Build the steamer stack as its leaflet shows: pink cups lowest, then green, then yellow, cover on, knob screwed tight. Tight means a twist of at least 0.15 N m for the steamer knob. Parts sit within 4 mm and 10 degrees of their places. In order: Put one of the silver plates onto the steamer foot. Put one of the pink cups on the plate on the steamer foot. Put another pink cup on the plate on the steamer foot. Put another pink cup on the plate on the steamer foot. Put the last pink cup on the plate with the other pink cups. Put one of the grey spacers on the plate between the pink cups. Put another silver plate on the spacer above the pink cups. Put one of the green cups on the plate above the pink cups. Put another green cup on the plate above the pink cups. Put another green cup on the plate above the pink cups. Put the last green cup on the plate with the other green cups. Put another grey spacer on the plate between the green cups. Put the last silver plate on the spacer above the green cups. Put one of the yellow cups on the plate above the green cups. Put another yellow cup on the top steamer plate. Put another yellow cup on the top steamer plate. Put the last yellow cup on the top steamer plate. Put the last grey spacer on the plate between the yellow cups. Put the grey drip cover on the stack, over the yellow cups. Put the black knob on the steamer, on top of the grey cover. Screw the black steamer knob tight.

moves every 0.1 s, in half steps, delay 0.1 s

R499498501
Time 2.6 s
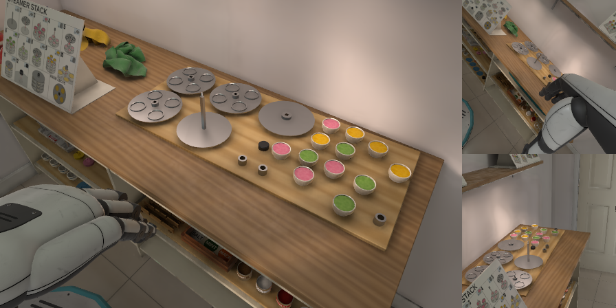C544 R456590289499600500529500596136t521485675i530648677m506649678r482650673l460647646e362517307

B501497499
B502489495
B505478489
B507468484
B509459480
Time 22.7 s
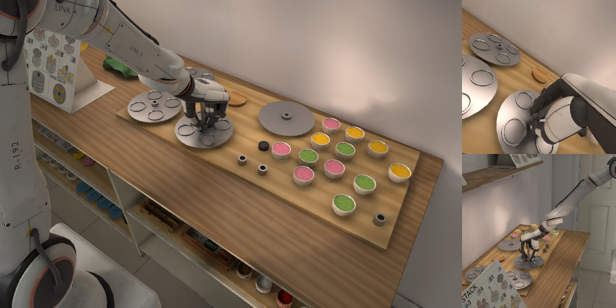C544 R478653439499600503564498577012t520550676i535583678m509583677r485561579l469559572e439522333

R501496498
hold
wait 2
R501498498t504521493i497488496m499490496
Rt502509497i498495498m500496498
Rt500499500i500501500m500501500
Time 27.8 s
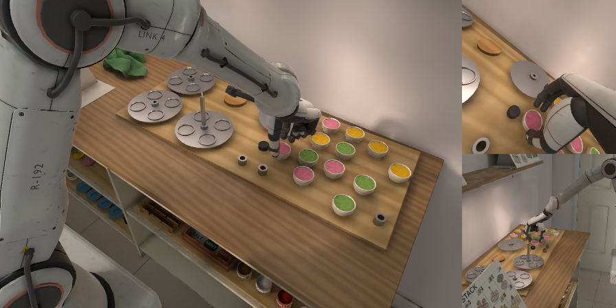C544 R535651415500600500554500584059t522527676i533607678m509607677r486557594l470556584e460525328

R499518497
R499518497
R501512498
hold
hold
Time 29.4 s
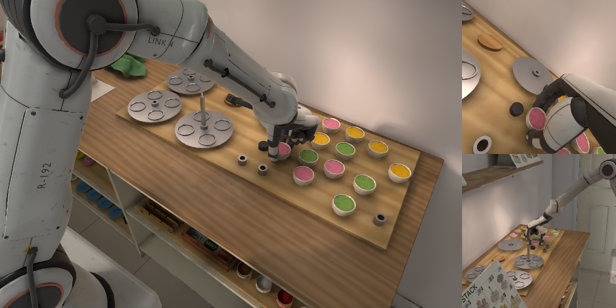C544 R535655415500600500554500584049t521530677i534600678m509601678r486557593l470556584e462527330

R499486497i499494498r500500496
R499468497t501514497i499491498m500492498r500500496l501501497
R493444501r500500496l501501497
R486424506r500501496l500501497
R471412517i499492499r500501496l500501497
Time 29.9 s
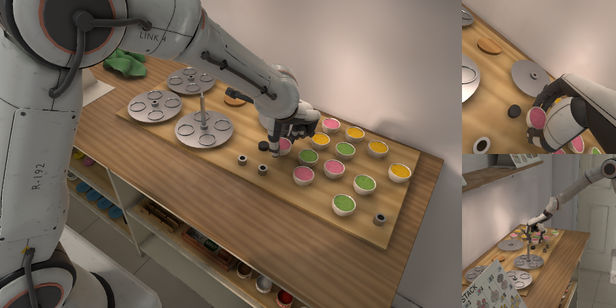C544 R534647416500600501554500584046t522532676i533599678m509600678r486557587l470557578e457523326

R456412525
R440424535r500501496l500501497
R427432544
R420446548r499501497l500501497
R417454550
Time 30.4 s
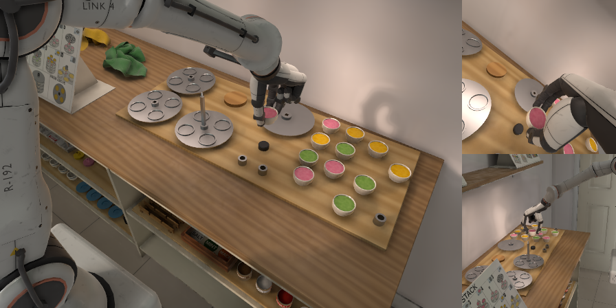C544 R519626425500600501554499584046t522532676i533599678m509600678r486558581l469559574e445519321

R416460552r499502498
R415460554
R416462552
R414464551
R416472552
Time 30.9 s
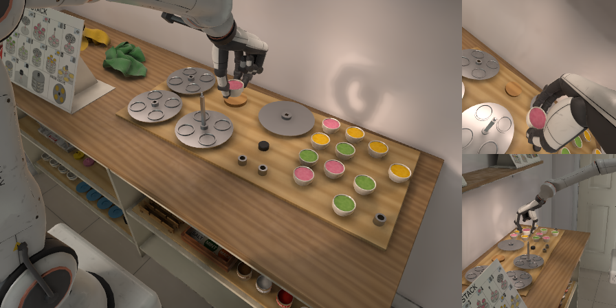C544 R496616440501600500554500584046t522532676i533599678m509600678r485560579l469560572e439518321

R416486552
R424510545
R443536534
R462566522
R481590511
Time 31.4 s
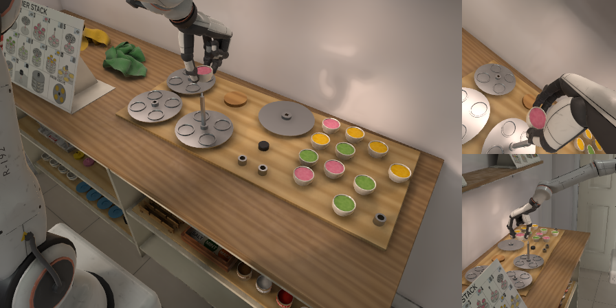C544 R477617452501600500554500584046t522532676i533599678m509600678r485560579l469560572e437519327

R495598502
R500588500
R502568496
R502546496
R502526496
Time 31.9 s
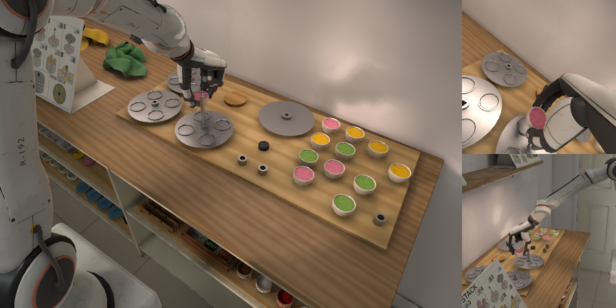C544 R475642454500600500554501584046t522532676i533599678m509600678r485560579l469560572e439524338

R502508496
hold
hold
hold
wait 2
R502498496
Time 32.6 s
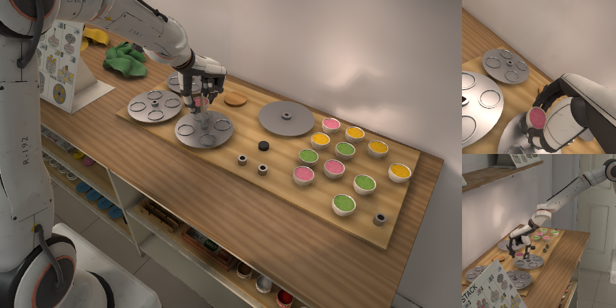C544 R475644454500600500554500584046t522532676i533599678m509600678r485560579l469560572e439524338

hold
R502498496
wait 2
R501506498
R499516497
R500522496
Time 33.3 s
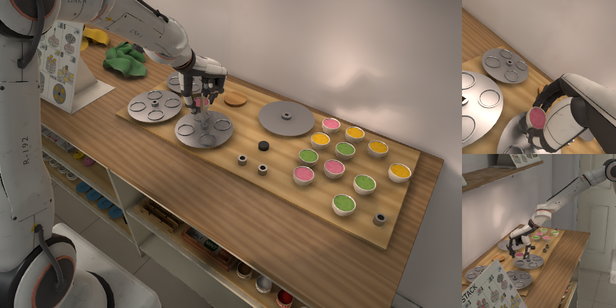C544 R475645454500600500553500584046t522532676i533599678m509600678r485560579l469560572e439525339

R499522497
R501518498
R501516498
hold
hold
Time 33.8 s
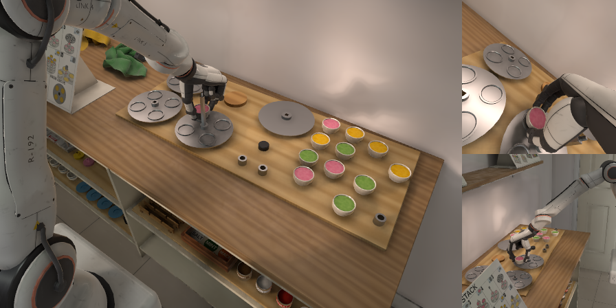C544 R475652454500600500554500584046t522532676i533599678m509600678r485560579l469560572e440526342

hold
hold
R499498497t500511499i499494499m500494499r500501500
Rt500504500i500498500m500498500
Rt500499500i500501500m500501500r500499500
Ri500502500m500502500r500499500
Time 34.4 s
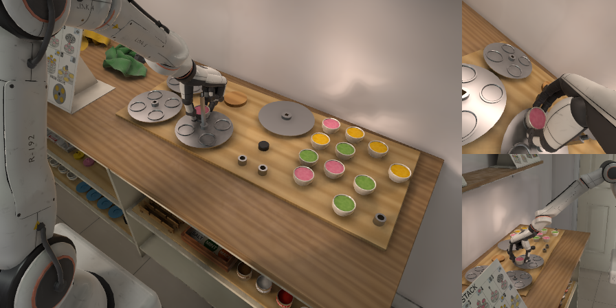C544 R475651454500600500554500584047t521531677i534600678m509600678r486561580l469560572e440526342

Rt500499500i500502500
Rt500498500i500502500m500502500
Rt500495500i500506500m500505500r500500502l500499502
Rr500497504
Rm500504500r500498508l501497507
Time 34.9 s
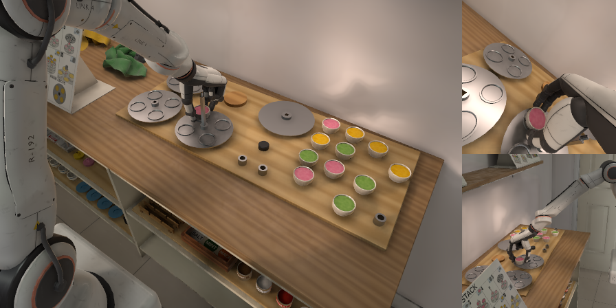C544 R475651454500600500554500584057t521527677i534605678m509605678r486559581l469559573e440526342

Rr500499506l501499504
R502496496r500500504l501498507
R502480496r500500503l501499506
R499458497r500500503l501498504
R499432497r500500503l500500502
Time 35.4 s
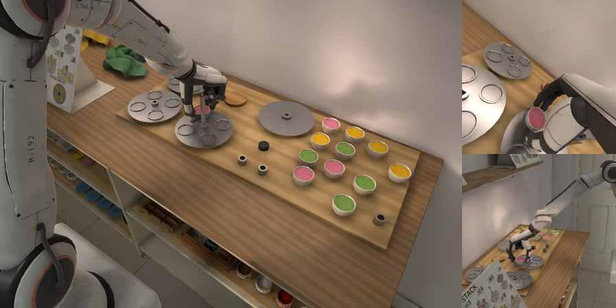C544 R475649454500600500554500584061t521525677i534607678m509608678r486557590l470556583e439525339

R502416496500502500500r500500503l500500501
R513404500500504500500r500500503
R525408504499506502500
R547430512499510502500
R568456516498514499500
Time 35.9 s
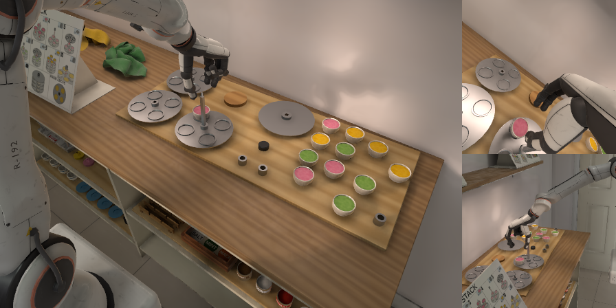C544 R479626455500600501557499582061t521525677i534607678m509608678r486557593l469555584e439522333

R588486521498516499500
R599508520500518500500
R605520514500522500500
R603520504501522498500
R606522497502524496500
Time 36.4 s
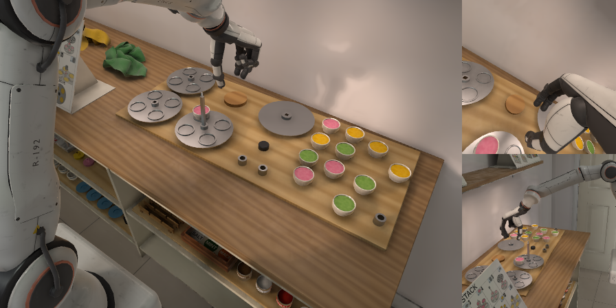C544 R504625460499600499570502571061t521525677i534607678m509608678r486557594l469555584e448529343

R606522490502524496500
R603522482502524496500
R604522476502524496500
R601522472502522496500
R600522469501522498500
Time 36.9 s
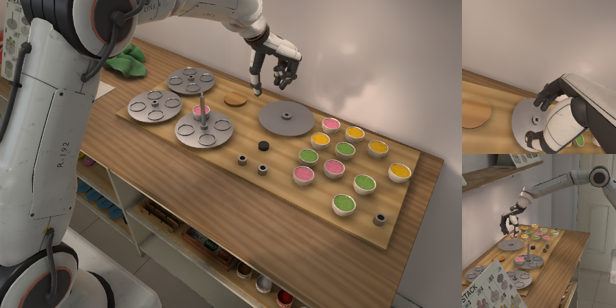C544 R533632456499600500584501554061t521525677i534607678m509608678r486557594l469555584e459537349

R600522469501522498500
R600522469502522496500
R603524468500520496500
R599526471499518497500
R587528474501516498500
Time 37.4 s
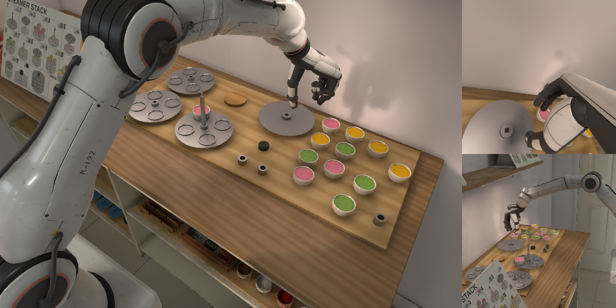C544 R561639449499600500593501536061t521525677i534607678m509608678r486557594l469555584e472548353

R577528476502512496500
R554524482
R528520489
R509512496
hold
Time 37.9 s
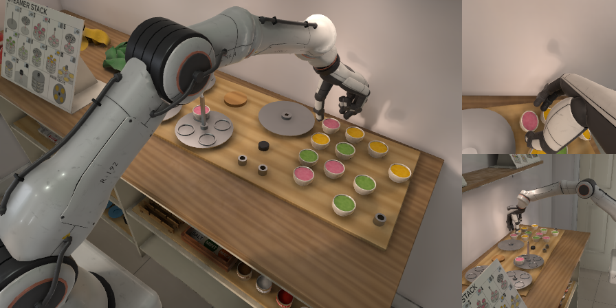C544 R576646444499600500595501530061t521525677i534607678m509608678r486557594l469555584e479555355

hold
hold
hold
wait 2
R497498501
hold
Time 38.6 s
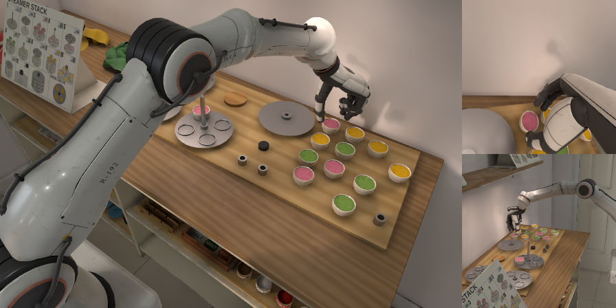C544 R576646444500600500595500530061t521525677i534607678m509608678r486557594l469555584e478555355

R498498499
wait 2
R499508497
R498520499
R498530499
R500532500
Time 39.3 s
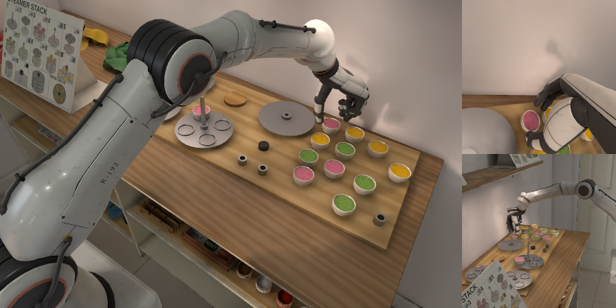C544 R576649445500600500595500530061t521525677i534607678m509608678r486557594l469555584e479556355

R500528500
R498520499
R498508499500500500500
hold
hold
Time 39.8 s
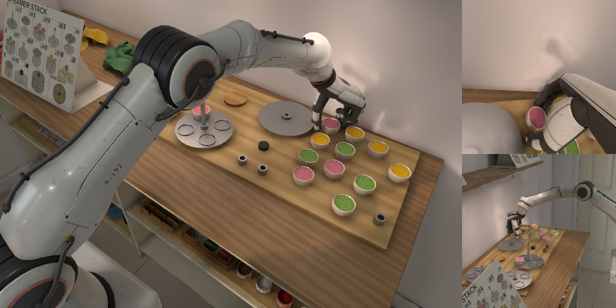C544 R576655445500600500595500530061t521525677i534607678m509608678r486557594l469555584e480558356

R499498497
Rt500503500i500496500m500497500
Rt500505500i500494500m500495500
Rt500505500i500494500m500495500
Rt500504500i500494500m500495500
Rt500504500i500499500m500495500
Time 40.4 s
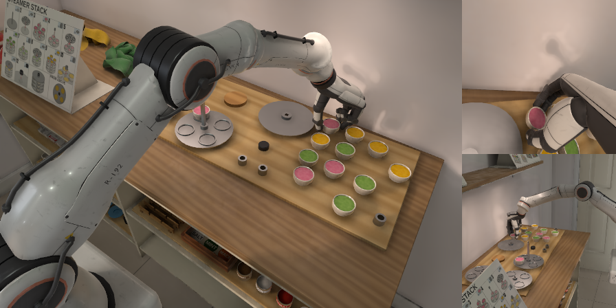C544 R576655445500600500595500530051t521530677i534602678m509602678r486557594l469555584e480558356

Rt500499500m500495500
Rt500502499i500497499m500499499
Rt501508499i499493499m500497499r500500498l501500498
Rt501515498i499491499m500495498r500500496l501501496
Rt501516497i499492498m500493498r500500496
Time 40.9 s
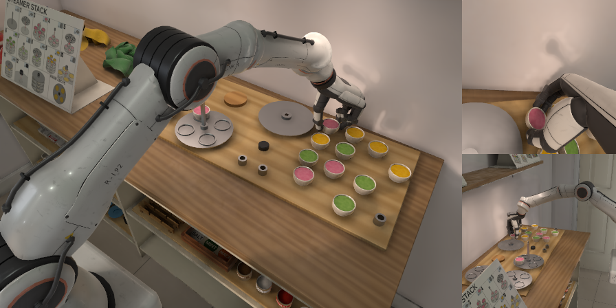C544 R576655445500600500595500530047t521531677i534599678m509599678r486557591l470556582e480558356

R498494499t501516497i499491498m500493498r500500496l501501496
R498480499t501516497r500500496l501501497
R495460497r500501496l501501497
R479436496500504500500m500493498r500501496l500501497
R462422495500508500500
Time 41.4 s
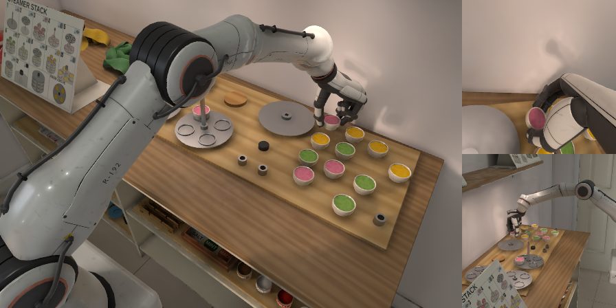C544 R574648444500600500596500529046t521532677i534599678m509599678r486558585l470558577e478554355

R440422495500516500500r499501496l500501497
R420432494499524502500
R405448493497528501500r499501497l500501497
R402460491497528501500
R397466491497530501500r500502498
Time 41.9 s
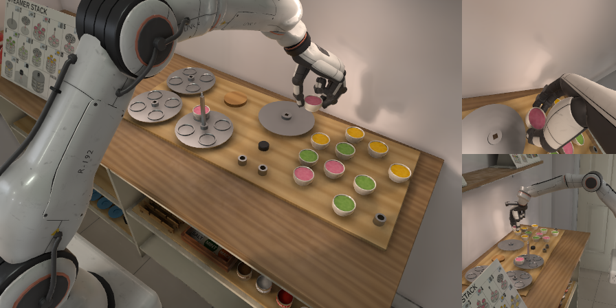C544 R552631443501600501600499507046t521532677i534599678m509599678r486559581l469559573e463540351

R396468493496534503500
R396470493498536504500
R397472491498536504500
R397472491496536503500
R397472491496536503500
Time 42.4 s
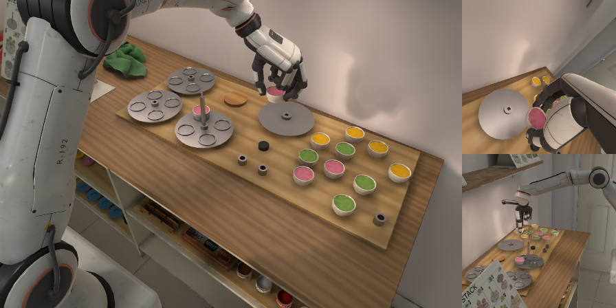C544 R527624441501600502597500477046t521532677i534599678m509599678r486560580l469559572e453535351

R397472491496534503500
R397472491498536504500
R396470493498536504500
R395472490498536504500
R395472490498534504500
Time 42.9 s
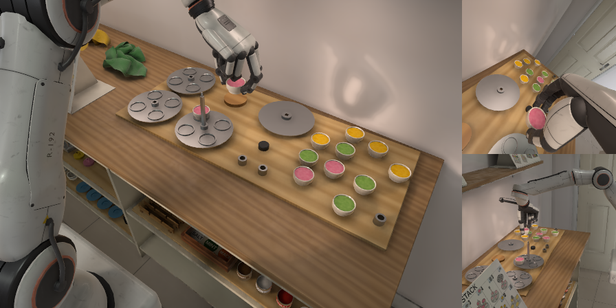C544 R499616440501600502584500446046t521532677i534599678m509599678r486560580l469559572e443534353

R395476490497532505500
R397488491497530505500
R399504492496528503500
R417530492496524503500
R436556495498518504500
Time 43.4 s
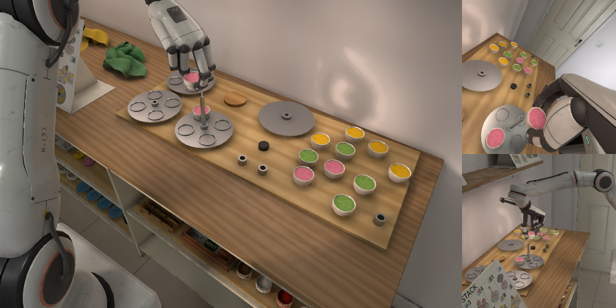C544 R470614438501600500564500423046t521532677i534599678m509599678r486560580l469559572e434536357

R462580495498510504500
R482596496
R495596497
R499582497
R500558496502500501500
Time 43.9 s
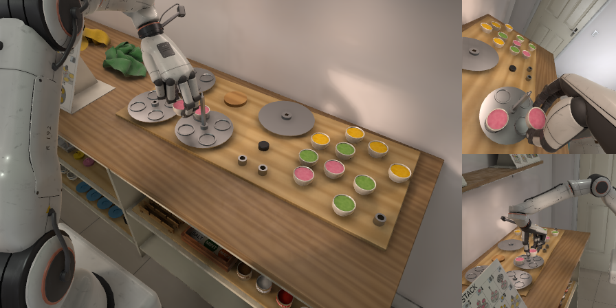C544 R464639438500600499561499421046t521532677i534599678m509599678r486560580l469559572e433542363

R500538496
R501516498
hold
hold
hold
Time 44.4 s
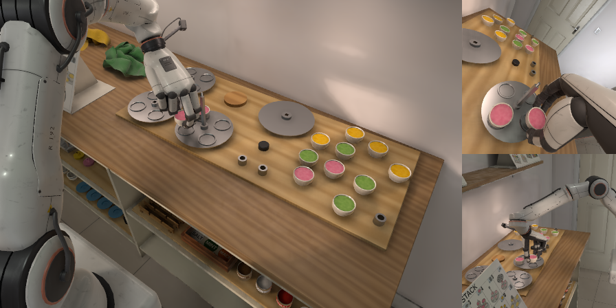C544 R464644438500600500561500420046t521532677i534599678m509599678r486560580l469559572e433543364

hold
hold
R502498496
hold
R502498496
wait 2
R503506495
R504516493
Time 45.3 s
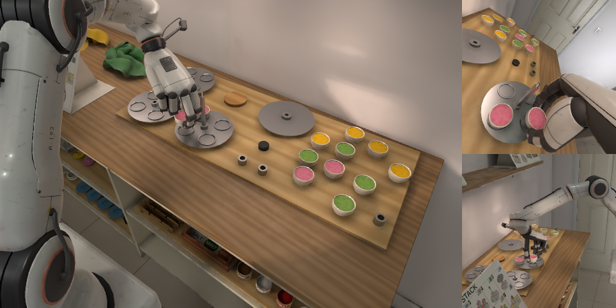C544 R464644437500600500561500420046t521532677i534599678m509599678r486560580l469559572e433543364

R504522493
R503522495
R502518496
R500514496
R499508497
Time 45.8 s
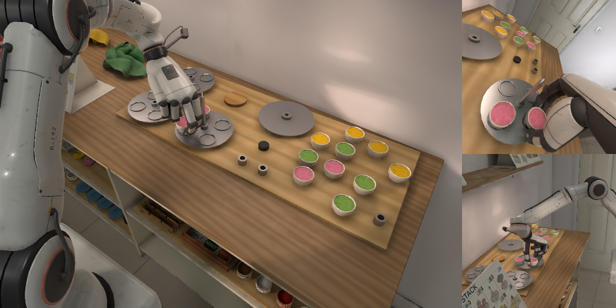C544 R465650436500600500561500420046t521532677i534599678m509599678r486560580l469559572e433544365

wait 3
Rt501508499i500495499m500496499
Rt500501500i500499500m500499500
Rt500499500i500501500m500501500
Rt500499500i500502500m500502500
Rt500498500i500503500m500503500
Rt500498500i500503500m500503500
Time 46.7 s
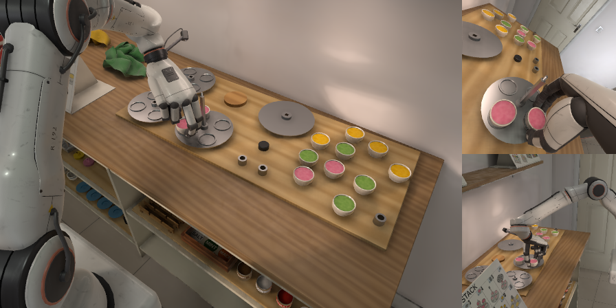C544 R465651437500600500561500420051t521529677i534601678m509601678r486560580l469559572e433544365

Rt500495500i499506500m500506500r500500504l501498504
Rt500497500r500498505l500498504
Rr500496506l501498508
Ri500501500r500498508l501498506
R502488496l500500504
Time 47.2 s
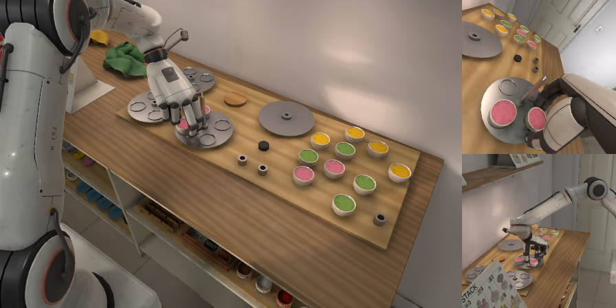C544 R465651436500600500561500420061t521525677i533607678m509607678r486556588l470556580e433544365

R502470496r500501505l500500502
R507450490r500500503l500500503
R517434479r500500503
R533436461500498500500
R549454442500494500500
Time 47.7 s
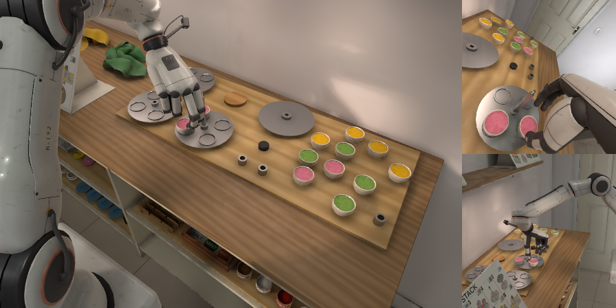C544 R469638432500600500561500421061t521525677i533607678m509607678r486557594l469556584e434537358

R562476428500494500500
R570496421498494499500
R580506424498492499500
R588508430498490499500
R592508441498490499500
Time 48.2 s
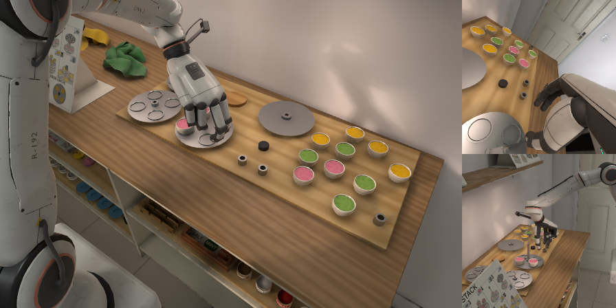C544 R489637413499600501567502426061t521525677i533607678m509607678r486557594l469556584e440527343

R596508447497490496500
R600508451497490496500
R603508460499490497500
R603508464499492497500
R605510465499492497500
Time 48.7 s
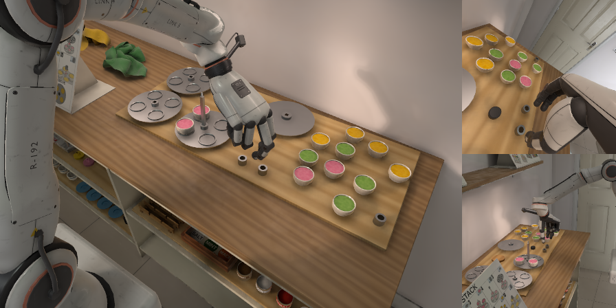C544 R516639401499600500574501433061t521525677i533607678m509607678r486557594l469556584e448526338

R604510467499492497500
R605510468500492496500
R598512468502492496500
R588516470502494496500
R570518477
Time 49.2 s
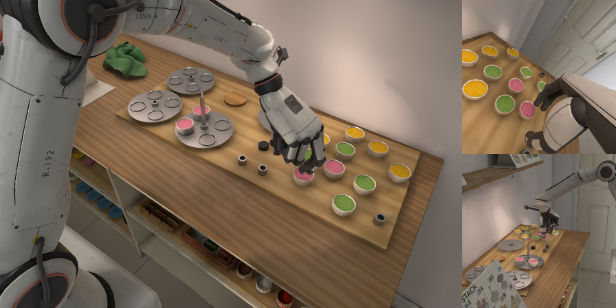C544 R543643393498600500579501438061t521525677i533607678m509607678r486557594l469556584e458529337

R543520486
R521514493
R509506496499500497500
R501500498
hold
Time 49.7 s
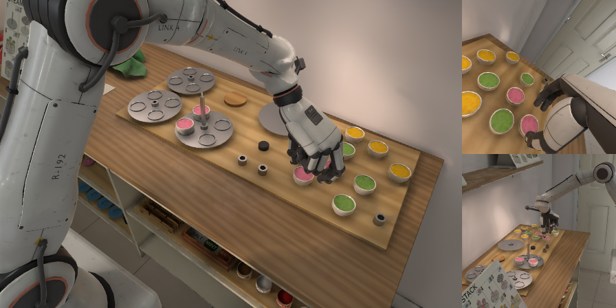C544 R549646391499600500579501439061t521525677i533607678m509607678r486557594l469556584e462531338

hold
hold
hold
R497498501
hold
hold
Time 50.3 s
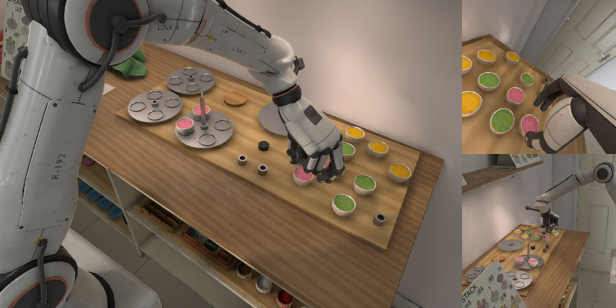C544 R549646391500600500579500439061t521525677i533607678m509607678r486557594l469556584e462531338

hold
R495508502
R488518505
R489528504500498500500
R496532500
R498528499
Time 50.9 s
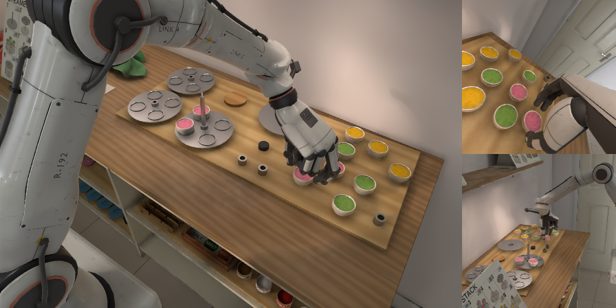C544 R547651392500600500579500439061t521525677i533607678m509607678r486557594l469556584e462532341

R498520499
hold
R499502497
hold
hold
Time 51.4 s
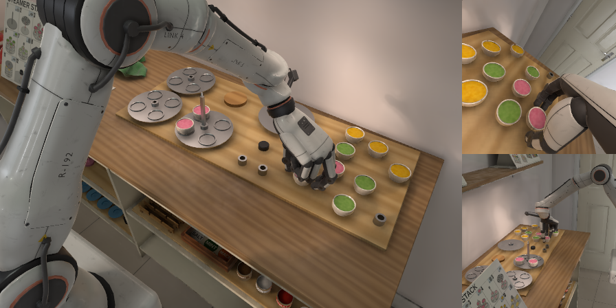C544 R547655392500600500579500439061t521525677i533607678m509607678r486557594l469556584e463533341

Rt500506500i500494500m500495500
hold
Rt500505500i500494500m500495500
Rt500505500i500494500m500495500
Rt500505500i500494500m500495500
Rt500501500i500498500m500499500
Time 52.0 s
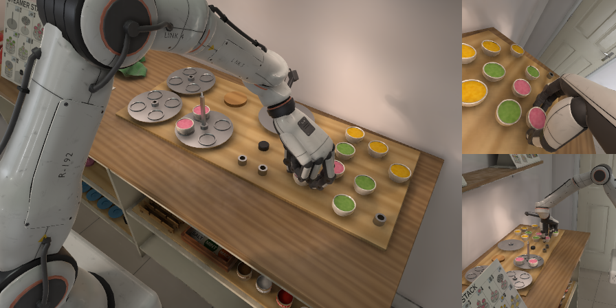C544 R547655392500600500579500439049t521531677i534600678m509601678r486557594l469556584e463533341

Rt501507499i500497499m500498499r500500498l501500499
Rt501513497i499494498m500495498r500500496l501501496
Rt501516496i499492498m500493497r500500496
Rr500500496l501501496
R498488499t501516497i499491498m500492498r500500496l501501497
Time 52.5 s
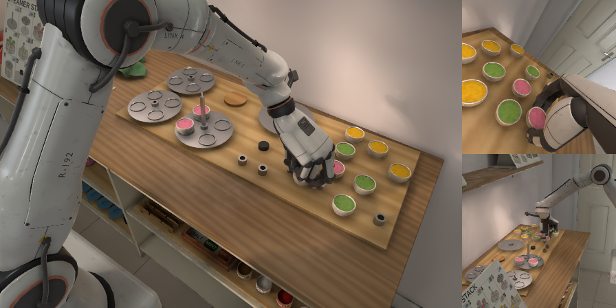C544 R547655392500600500579500439046t521533676i534599678m509600678r486557589l470557580e463533342

R493472501r500500496l500501497
R477460511500496500500r500501496l500501497
R450458524500486500500r500501496l500501497
R427464535500474500500
R415472540500468500500t502516497r499501496l500501497
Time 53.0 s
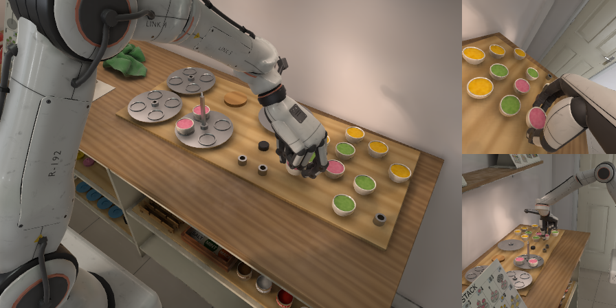C544 R537647397500600500585500448046t521532677i534599678m509600678r486558583l470559575e456528338

R414482542500466500500
R419490542500464500500
R420492540501462503500r500502499l500500499
R420490539501464503500
R423490538502464501500
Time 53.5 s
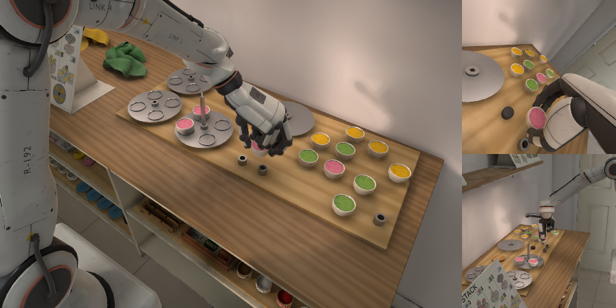C544 R517644408500600500597499477046t521532677i534599678m509600678r486560580l469560573e446523334

R423492538502464501500r499502499
R418492540501464503500
R414492542501464503500
R414496542501466503500
R420498540501474503500
